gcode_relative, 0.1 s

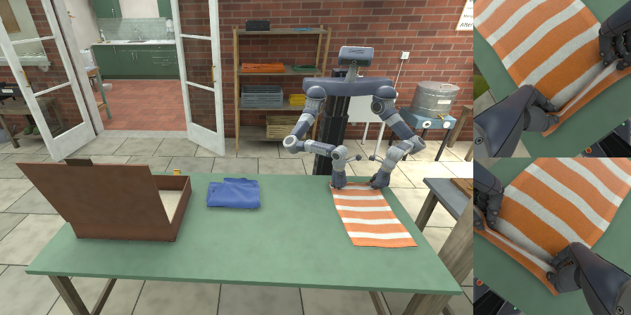R 438 -93 825, -63 11 -77, 77 12 -62, 0, tips 15 44 122, 20 58 126, 5 54 124, -13 50 122, -28 52 109. L 437 88 825, -64 -10 -76, -77 13 63, 0, tips 16 -41 125, 21 -52 126, 4 -51 126, -13 -47 122, -27 -49 110. Base. Camera 1671 -611 1744, -85 -5 -52, -5 100 -2

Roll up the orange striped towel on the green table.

T1 G91 G1 X2.0 Y0.2 Z-1.3 A-0.1 B-3.5 C0.0 S0.0
T1 M100 (thumb) 0.0 -2.2 2.1
T1 M100 (index) 0.2 0.9 0.1
T1 M100 (middle) -0.4 1.4 1.1
T1 M100 (little) -0.1 1.0 0.0
T2 G91 G1 X2.8 Y-0.3 Z-1.1 A0.4 B-3.1 C0.0 S0.0
T2 M100 (thumb) -0.7 3.2 2.3
T2 M100 (index) 0.3 -2.6 1.1
T2 M100 (ring) 0.0 -1.1 0.0
T2 M100 (little) -0.1 -1.0 0.0
